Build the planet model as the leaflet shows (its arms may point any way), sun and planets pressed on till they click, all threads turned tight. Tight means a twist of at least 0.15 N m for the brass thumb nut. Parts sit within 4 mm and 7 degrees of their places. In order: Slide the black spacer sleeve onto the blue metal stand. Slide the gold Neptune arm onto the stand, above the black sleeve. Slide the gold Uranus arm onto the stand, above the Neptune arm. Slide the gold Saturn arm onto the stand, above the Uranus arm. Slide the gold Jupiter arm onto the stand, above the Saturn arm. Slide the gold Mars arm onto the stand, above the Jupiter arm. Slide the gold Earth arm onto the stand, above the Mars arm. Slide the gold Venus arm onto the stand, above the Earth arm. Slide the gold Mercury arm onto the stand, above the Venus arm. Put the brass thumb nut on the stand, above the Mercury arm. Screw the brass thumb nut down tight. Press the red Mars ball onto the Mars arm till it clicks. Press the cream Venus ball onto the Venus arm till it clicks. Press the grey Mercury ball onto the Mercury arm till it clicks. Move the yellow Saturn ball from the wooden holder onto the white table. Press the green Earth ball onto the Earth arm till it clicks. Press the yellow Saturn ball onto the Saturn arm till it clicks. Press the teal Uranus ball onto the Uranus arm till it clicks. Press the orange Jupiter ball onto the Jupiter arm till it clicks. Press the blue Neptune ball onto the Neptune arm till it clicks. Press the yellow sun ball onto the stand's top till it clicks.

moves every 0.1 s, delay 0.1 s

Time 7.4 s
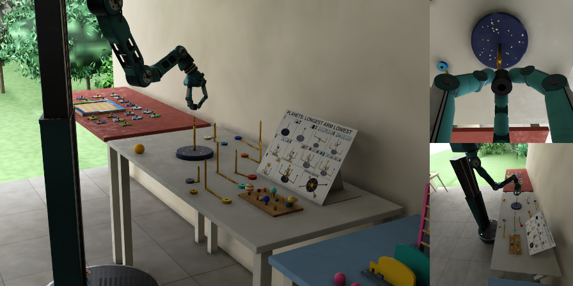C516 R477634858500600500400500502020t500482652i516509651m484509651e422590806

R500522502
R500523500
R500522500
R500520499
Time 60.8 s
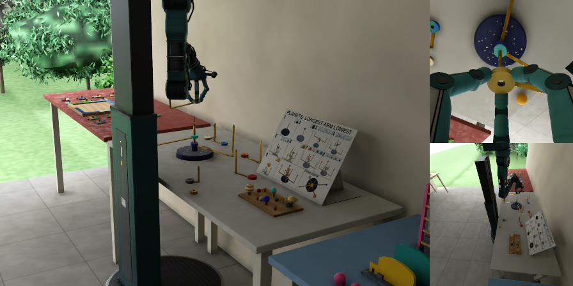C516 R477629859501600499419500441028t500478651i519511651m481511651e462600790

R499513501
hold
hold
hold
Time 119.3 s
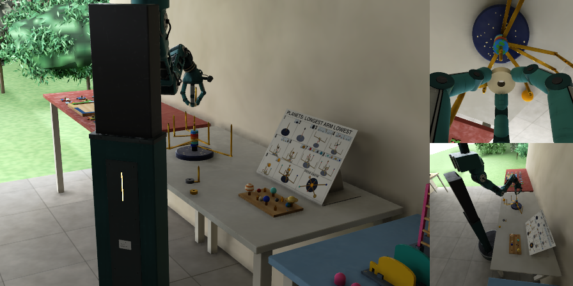C516 R475630861499600500413499450028t500478651i519511651m481511651e451595791

Ri465482475m535482475
Ri465482475m535482475
R500500500i465482475m535482475
Ri465482475m535482475
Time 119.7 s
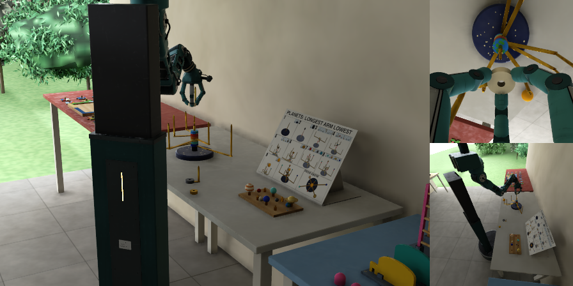C516 R474630861500600500413500450028t500478651i519511651m481511651e451595791

Ri465482475m535482475
Ri465482475m535482475
Ri465482475m535482475
Ri465482475m535482475
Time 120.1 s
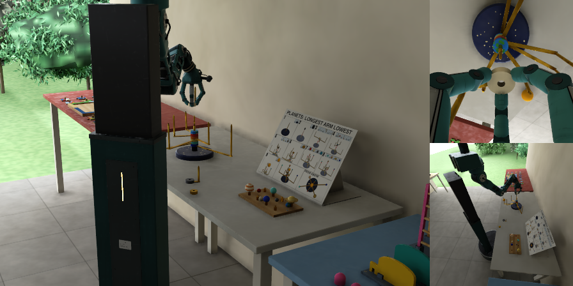C516 R474630861500600500414500450028t500478651i519511651m481511651e450595791

R502502501i465482475m535482475
R504505502500501500500i465482475m535482475
R506506502500502500500i465482475m535482475
R506506502500502499500i465482475m535482475
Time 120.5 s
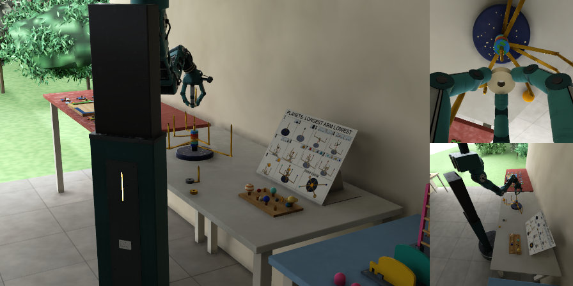C516 R475632862500600500413500451028t500478651i519511651m481511651e451595791

R505505502i465482475m535482475
Ri465482475m535482475
Ri465482475m535482475
Ri465482475m535482475
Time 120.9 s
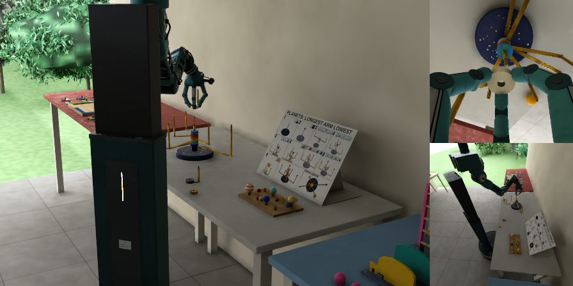C516 R477633862500600500412500452028t500478651i519511651m481511651e451595792

Ri465482475m535482475
R500505497i465482475m535482475
R500515494500500501500i465482475m535482475
R499523493i465482475m535482475
R500528496i465482475m535482475
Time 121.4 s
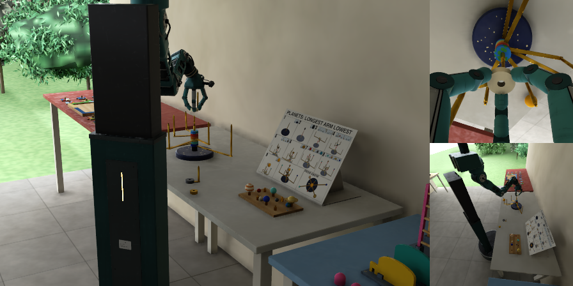C516 R476639861499600500412500452028t500478651i519511651m481511651e451597789

R500532498i465482475m535482475
R500533500i465482475m535482475
R500530500i465482475m535482475
R500525500i465482475m535482475
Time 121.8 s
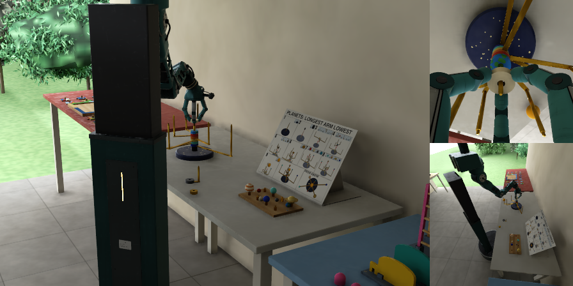C516 R476652860499600500412499452028t500478651i519511651m481511651e451599787

R500520500i465482475m535482475
R500517499i465482475m535482475
R500511499i465482475m535482475
R500505499i465482475m535482475
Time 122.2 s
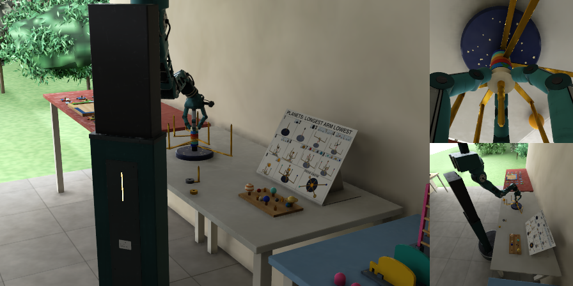C516 R476659860499600500412500452028t500478651i519511651m481511651e451599787

Ri465482475m535482475
Ri465482475m535482475
Ri465482475m536482475
Rt500516493i480490490m520490490
Rt500499500i499500500m501500500
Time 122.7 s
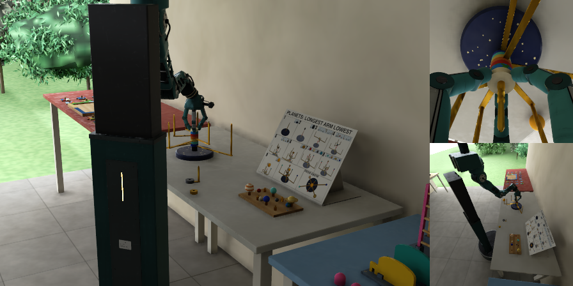C516 R476660860500600500412500452028t500478651i519511651m480511651e451599786

Ri501500500m499500500
Rt500499500i501501500m499501500
Rt500499500i501501500m499501500
Rt500498500i502501500m499501500
Rt500494500i506503500m495503500
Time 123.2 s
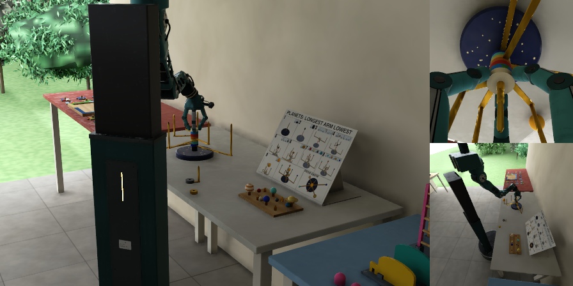C516 R476660860500600500412500452034t500475651i521512651m478513652e451599786

Rt500493501i506503501m494503501
Rt500495501
hold
R500495501i502501500
